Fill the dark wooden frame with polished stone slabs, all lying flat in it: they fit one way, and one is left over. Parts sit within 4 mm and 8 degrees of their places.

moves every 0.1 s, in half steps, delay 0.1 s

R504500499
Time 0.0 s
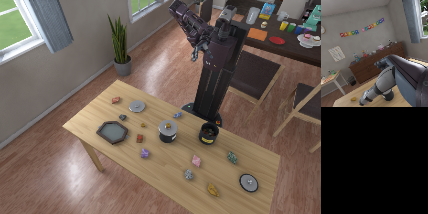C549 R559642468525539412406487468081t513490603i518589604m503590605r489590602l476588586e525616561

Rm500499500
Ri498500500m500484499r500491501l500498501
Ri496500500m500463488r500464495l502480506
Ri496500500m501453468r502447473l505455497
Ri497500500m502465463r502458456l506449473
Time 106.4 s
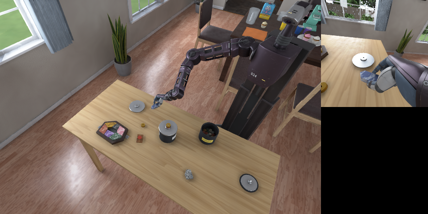C549 R491740465457585470443500582011t512524604i513557605m505538553r491535547l482535543e552669509

B536438510
B537436510
B538435511
B538435511
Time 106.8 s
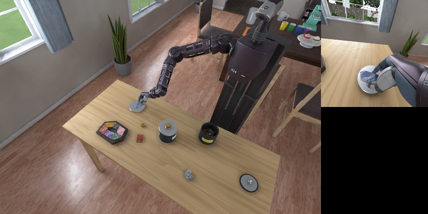C549 R460740470458585469440500580011t513524604i513557605m505538553r491536547l482535543e515669517

B539435511
B538435510
B537436510
B537436510
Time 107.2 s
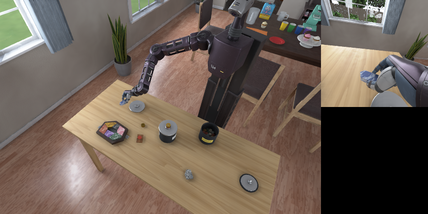C549 R434740473459585467438500579011t513524604i513557605m505538553r491536547l482535543e492669521

B537437510
B536439510
B533443510
B531446509
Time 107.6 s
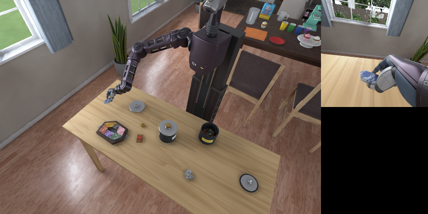C549 R402740476460585466436500576011t513524604i513557605m505538553r491536547l482535543e456669526

B530449508
B529451508
B526456507
B523460506
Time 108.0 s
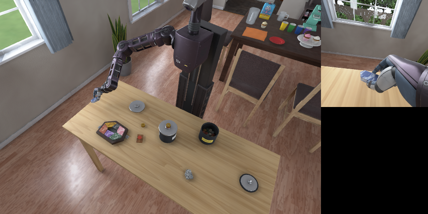C549 R383740477461585465434500575011t513524604i513557605m505538553r491536547l482535543e438669528

B520465505
B518469505
B515474505
B512479504
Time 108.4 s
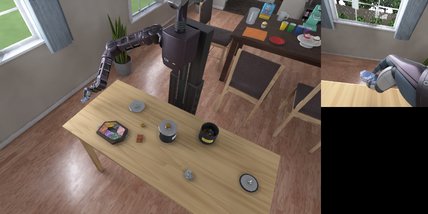C549 R366740478461585465433500574011t513524604i513557605m505538553r491536547l482535543e421669530

B509484502
B506490501
B503495501
hold
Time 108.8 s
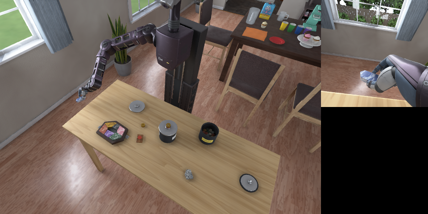C549 R358740479462585464432500573011t513524604i513557605m505538553r491536547l482535543e412669531

hold
hold
hold
R509498493500496500500
